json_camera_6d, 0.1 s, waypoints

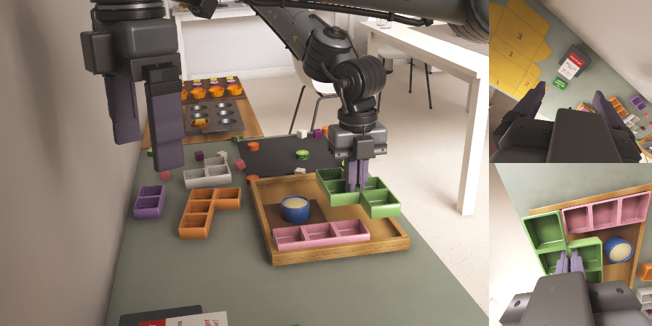R 207 46 908, 6 91 41, -99 10 -7, 8. L -101 -20 499, 4 93 36, -56 -28 78, 94. Base. Camera 517, -7 -91 -41
{"right": {"position": [0.207, 0.046, 0.908], "rotation": [0.109, 0.405, -0.908, -0.992, 0.102, -0.074], "gripper": 0.008}, "left": {"position": [-0.101, -0.020, 0.499], "rotation": [-0.826, 0.232, -0.513, -0.562, -0.277, 0.779], "gripper": 0.094}, "base": [0.000, 0.000, 0.000]}

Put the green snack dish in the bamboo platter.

{"right": {"position": [0.211, 0.063, 0.918], "rotation": [0.109, 0.399, -0.910, -0.992, 0.107, -0.072], "gripper": 0.005}, "left": {"position": [-0.101, -0.020, 0.499], "rotation": [-0.826, 0.231, -0.514, -0.562, -0.278, 0.779], "gripper": 0.094}, "base": [0.001, 0.000, 0.000]}
